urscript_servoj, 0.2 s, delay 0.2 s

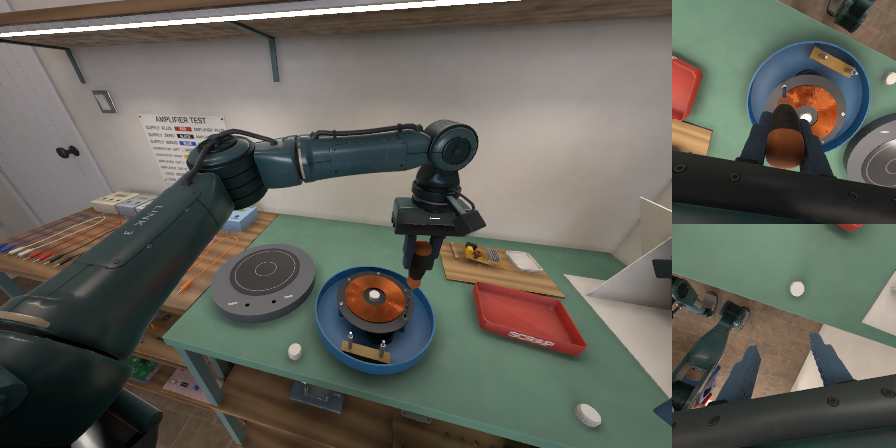R joints 102 73 -89 121 -81 100 10, 367 -310 175, 0 -1 -100, 64 -77 0, 56. L joints 105 12 -90 81 104 -95 -93, 469 3 212, 0 0 -100, -29 96 0, 29. Torso joints 334. Base. Camera 113 32 486, 80 30 -51, 35 -94 0
servoj([1.7785, 1.2672, -1.5489, 2.1098, -1.4054, 1.7368, 0.1662]) # right
rq_move(125) # right
servoj([1.8249, 0.2177, -1.5658, 1.4218, 1.8082, -1.6647, -1.6319]) # left
rq_move(188) # left
set_torso([0.334])
set_base([0.000, 0.000, 0.0000])

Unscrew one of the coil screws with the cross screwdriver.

servoj([1.7768, 1.2667, -1.5502, 2.1093, -1.4075, 1.7346, 0.1658]) # right
servoj([1.8714, 0.2217, -1.6376, 1.4346, 1.8622, -1.6155, -0.6681]) # left
rq_move(255) # left
set_torso([0.335])
set_base([0.000, 0.000, 0.0003])
